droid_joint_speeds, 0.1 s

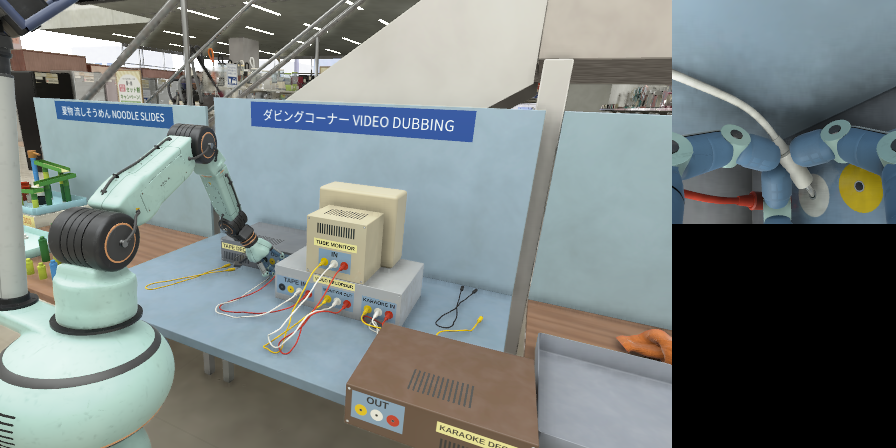R joints -11 53 90 102 -30 -110, 633 9 22, 44 -40 -80, 89 27 36, 7, tips 0 -11 131, 12 6 132, -9 0 130. Torso joints 295. Base. Camera -498 -753 622, 87 41 -29, 43 -90 4

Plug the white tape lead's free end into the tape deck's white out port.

[0.05, -0.13, 0.35, -1.03, 0.20, 0.74, 1.00, 0.000, 0.000, 0.000, 0.000, 0.000, 0.000, 0.000, 0.000, 0.000, 0.000, 0.000, 0.000, 0.00]
